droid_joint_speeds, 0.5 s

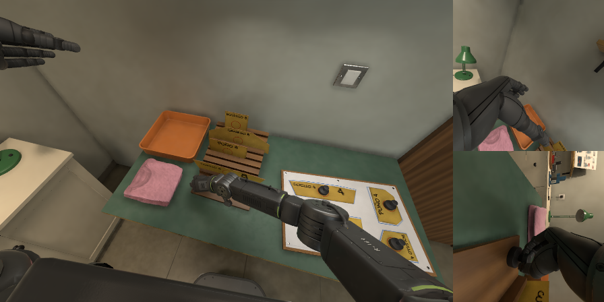R joints 43 0 -88 57 62 -16 -72, 481 176 865, 62 23 -75, -35 94 0, 14, tips 13 25 104, 19 50 105, 5 52 105, -8 33 51, -18 33 45. L joints 56 111 -17 143 76 -66 140, 403 327 1435, 77 -45 -46, -45 -89 11, 81, tips 13 10 103, 18 -89 104, 3 -89 105, -11 -90 102, -24 -88 86. Torso joints 895. Base. Camera 128 14 1559, 61 9 -79, 15 -99 0

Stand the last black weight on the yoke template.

[-0.13, 0.23, 0.26, 0.44, -0.55, -0.27, 0.42, 1.00, 0.000, 0.000, 0.000, 0.000, 0.000, 0.000, 0.000, 0.000, 0.000, 0.000, 0.002, -0.003, -0.001, 0.002, -0.002, -0.01, 0.00, 0.01, 0.00, 0.00, -0.01, 0.00, 0.00, 0.000, 0.000, 0.000, 0.000, 0.000, 0.000, 0.000, 0.000, 0.000, 0.000, 0.000, 0.000, 0.000, 0.000, 0.000, 0.000, 0.000, 0.000, 0.000]
